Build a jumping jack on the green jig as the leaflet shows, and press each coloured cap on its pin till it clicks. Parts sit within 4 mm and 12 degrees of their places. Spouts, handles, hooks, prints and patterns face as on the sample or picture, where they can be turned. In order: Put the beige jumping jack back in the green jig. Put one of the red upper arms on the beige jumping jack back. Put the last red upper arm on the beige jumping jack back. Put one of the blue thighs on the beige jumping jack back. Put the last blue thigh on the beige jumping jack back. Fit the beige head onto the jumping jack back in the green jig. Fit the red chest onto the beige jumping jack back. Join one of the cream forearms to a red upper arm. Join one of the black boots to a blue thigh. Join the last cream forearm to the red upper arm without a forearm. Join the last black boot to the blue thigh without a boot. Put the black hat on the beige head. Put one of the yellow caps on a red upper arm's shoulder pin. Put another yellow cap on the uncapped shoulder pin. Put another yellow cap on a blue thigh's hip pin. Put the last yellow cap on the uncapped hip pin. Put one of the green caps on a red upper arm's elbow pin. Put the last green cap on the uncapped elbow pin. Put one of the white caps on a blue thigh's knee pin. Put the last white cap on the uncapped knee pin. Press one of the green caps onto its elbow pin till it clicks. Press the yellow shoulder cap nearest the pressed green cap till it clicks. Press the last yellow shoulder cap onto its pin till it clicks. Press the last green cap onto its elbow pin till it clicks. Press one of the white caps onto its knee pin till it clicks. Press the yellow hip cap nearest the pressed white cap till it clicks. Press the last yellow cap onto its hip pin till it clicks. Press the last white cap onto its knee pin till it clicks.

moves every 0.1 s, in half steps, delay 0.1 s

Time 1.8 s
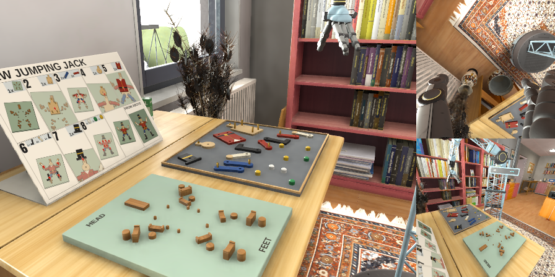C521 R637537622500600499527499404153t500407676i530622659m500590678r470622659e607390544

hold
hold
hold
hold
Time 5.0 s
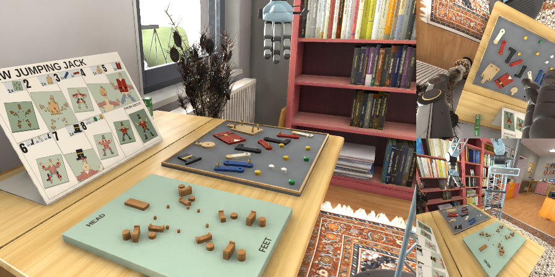C521 R560534550501600500485500401153t500407676i530622659m500590678r470622659e544397459

R491504489e479546451
R490502490502502501500e480550449
R491504491e477564447
R496506492500502500500e473588444
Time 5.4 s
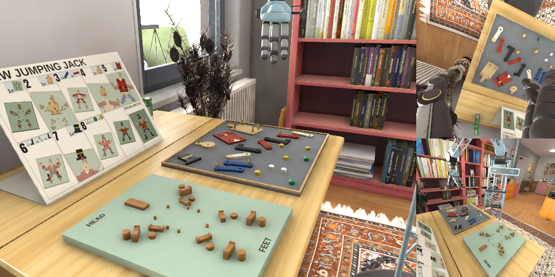C521 R558534547500600500484500401153t500407676i530622659m500590678r470622659e539407450

R496506492e473614441
R490502490e480618439
R489500492e489586457
R493500495500500503500e497536480
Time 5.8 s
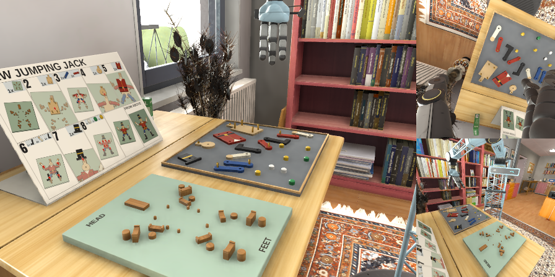C521 R556534546501600500483500401153t500407676i530622659m500590678r470622659e534430438

hold
hold
hold
hold
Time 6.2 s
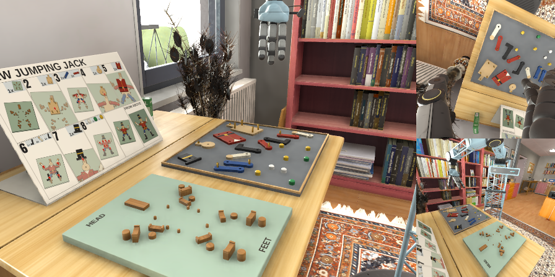C521 R556534545500600500483500401153t500407676i530622659m500590678r470622659e533436436

hold
hold
hold
hold
hold
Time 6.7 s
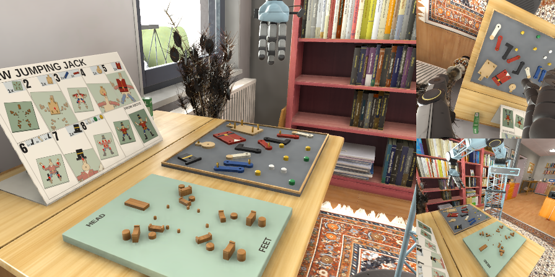C521 R556534545500600500483500401153t500407676i530622659m500590678r470622659e533436436

hold
R500504500
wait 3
B498500500
B489500500
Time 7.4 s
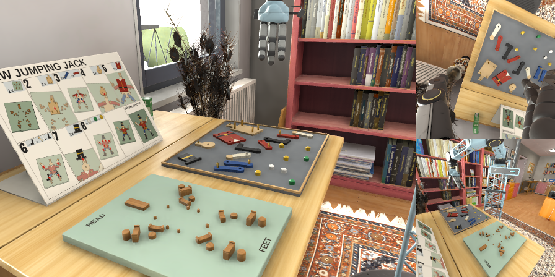C521 R556534545500600500483500401153t500407676i530622659m500590678r470622659e533436436

B476500500
B467500500
B469500500
B482500500
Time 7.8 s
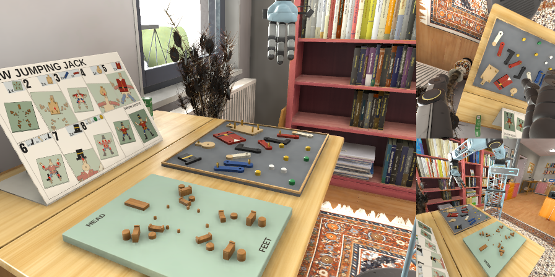C521 R566534548500600500483500401153t500407676i530622659m500590678r470622659e541436438

hold
hold
hold
hold
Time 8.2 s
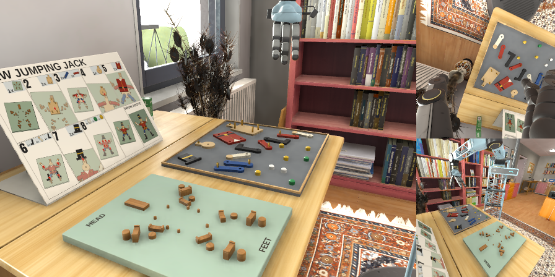C521 R567534549500600500483500401153t500407676i530622659m500590678r470622659e545436439

hold
hold
hold
hold
